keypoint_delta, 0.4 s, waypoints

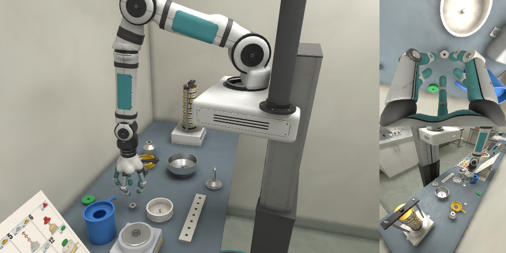R -221 648 860, 0 100 0, -76 0 -66, 50, tips 0 -33 147, 31 -10 147, 20 27 147, -19 27 147, -32 -10 147. Base. Camera 749, 0 41 91, 100 -1 0

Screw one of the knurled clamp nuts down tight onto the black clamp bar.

R498540493503501503497501495t500500500i500500500m500500500r500500500l500500500 B500500500
